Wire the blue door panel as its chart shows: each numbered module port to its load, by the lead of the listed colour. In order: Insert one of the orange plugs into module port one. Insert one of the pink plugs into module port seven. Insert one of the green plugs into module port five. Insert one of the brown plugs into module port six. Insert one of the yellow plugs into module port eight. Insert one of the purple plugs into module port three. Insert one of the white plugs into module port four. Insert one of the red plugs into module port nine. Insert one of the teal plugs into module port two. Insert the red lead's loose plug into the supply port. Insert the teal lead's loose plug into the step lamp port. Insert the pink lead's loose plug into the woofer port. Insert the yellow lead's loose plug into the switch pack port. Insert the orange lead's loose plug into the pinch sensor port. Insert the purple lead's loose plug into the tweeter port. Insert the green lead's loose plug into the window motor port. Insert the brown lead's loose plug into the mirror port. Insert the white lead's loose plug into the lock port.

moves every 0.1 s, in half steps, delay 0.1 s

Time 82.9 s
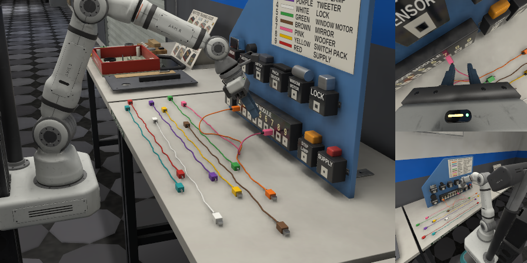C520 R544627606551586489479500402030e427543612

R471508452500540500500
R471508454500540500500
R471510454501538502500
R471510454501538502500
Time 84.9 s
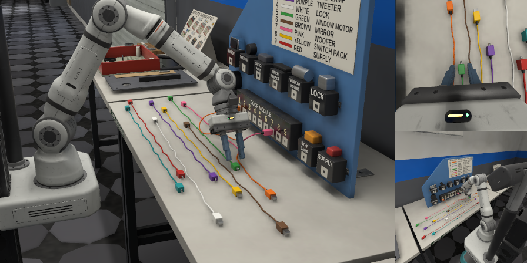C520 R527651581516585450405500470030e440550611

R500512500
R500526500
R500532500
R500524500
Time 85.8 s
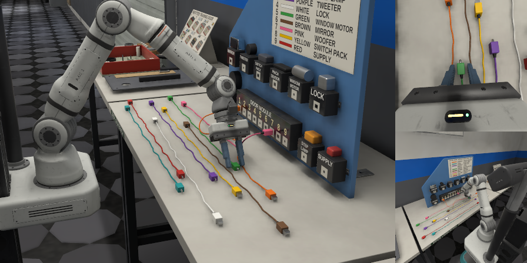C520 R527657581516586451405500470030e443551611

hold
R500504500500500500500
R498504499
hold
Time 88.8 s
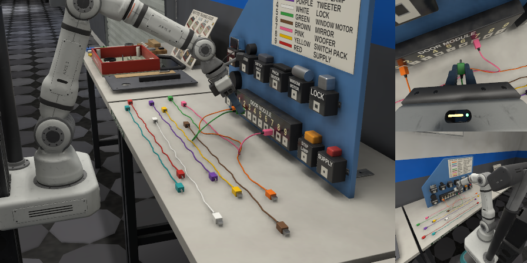C520 R536632631551586505510500400017e424542616

R525552518500474500500
R522546513500478500500
R517534508500484500500
R509516504502492499500
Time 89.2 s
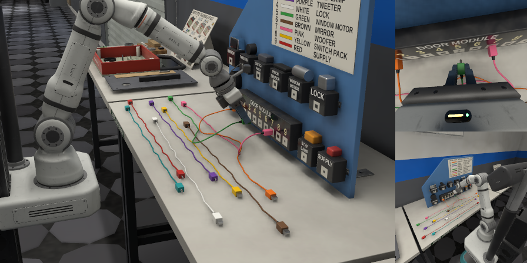C520 R540642635550586513527499404017e431545617

R502506501
hold
hold
hold
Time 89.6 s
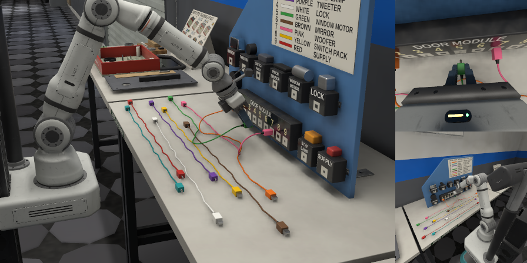C520 R542644635550585516530500405017e433546617

R511498503498498501500
R524496506
R526498506
R520500505
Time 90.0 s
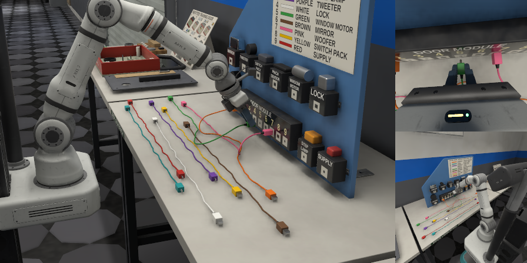C520 R545644636549586515531499405017e435547617

R518498506499500498500
R518500506
R518500506
R518500506
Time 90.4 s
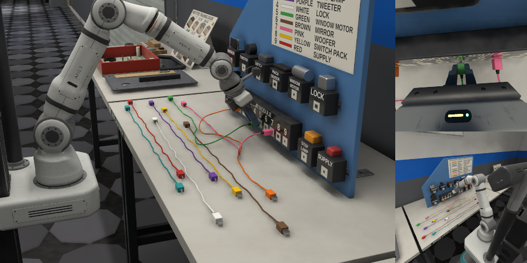C520 R547644637549586515531499405017e438549618

R518500506
R514500505
R509500504
R504500501
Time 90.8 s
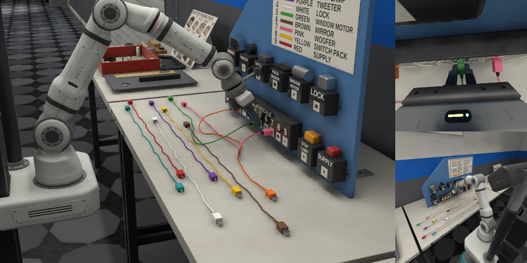C520 R549644637549586515531499405017e439549618

R500500500
R498500499
R496500499
hold
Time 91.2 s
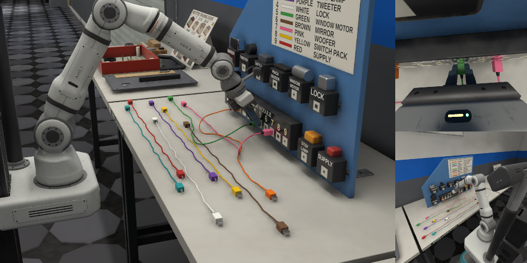C520 R549644637550585515531499405017e438549618

hold
R500498500500500500500
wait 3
R500498500500500500513
hold
hold
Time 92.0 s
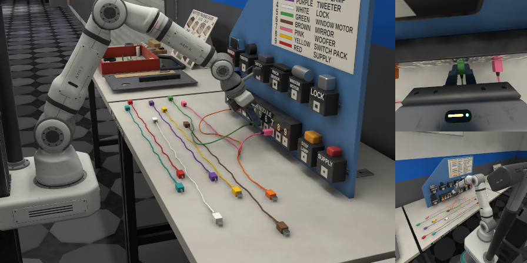C520 R549644637550585515531499405017e438549618

hold
hold
hold
R496494499500498500500
R487480497500492500500
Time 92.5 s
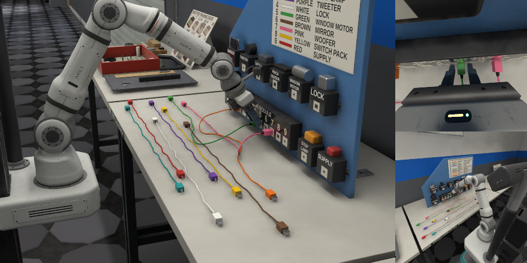C520 R549643637550585515531499405030e438549618

R477462498500484500500
R467444500500474500500
R458438507500468500500
R454446514501464502500
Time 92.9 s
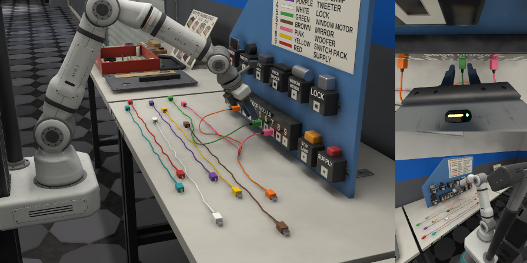C520 R544636637548585521542499409030e432546616

R450460523501462502500
R449476534500462500500
R443490542500462500500
R442500548500464500500
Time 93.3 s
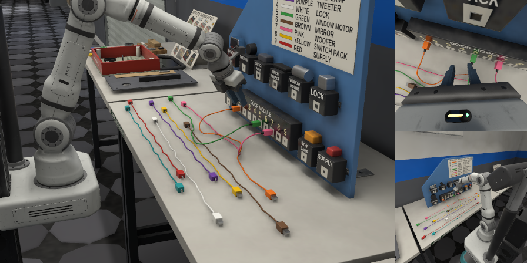C520 R532627643539585534567499426030e422542615

R443506550501464502500
R441506551501462502500
R441508551500462500500
R441508551500464500500
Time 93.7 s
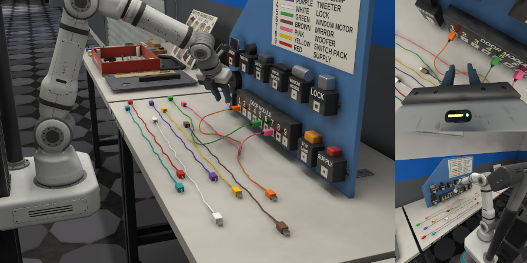C520 R521628652529586543583499444030e419541615

R441508551501464502500
R442506548501462502500
R442508548500462500500
R442508548500462500500
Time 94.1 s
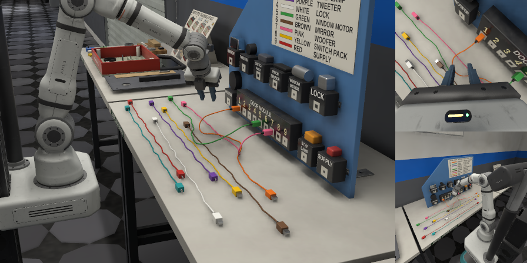C520 R506630664515586549596499473030e415540617

R445514543501464502500
R451524535501466502500
R462534529500466500500
R471542522500468500500
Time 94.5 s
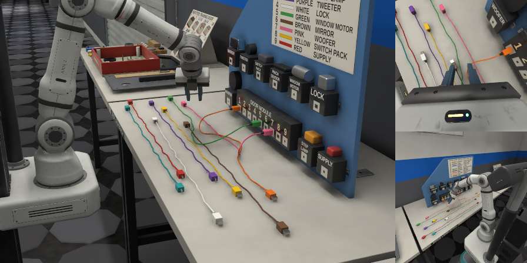C520 R496633672502586551600500496030e415540619

R477552516501470502500
R484560510500472500500
R491560504500474500500
R494550502500480500500
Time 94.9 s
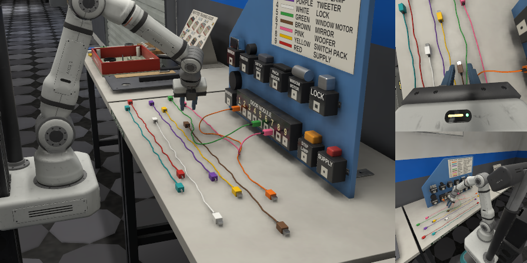C520 R491645676489586550598500521030e425543623

R498534501500488500500
R500516500500494500500
hold
hold
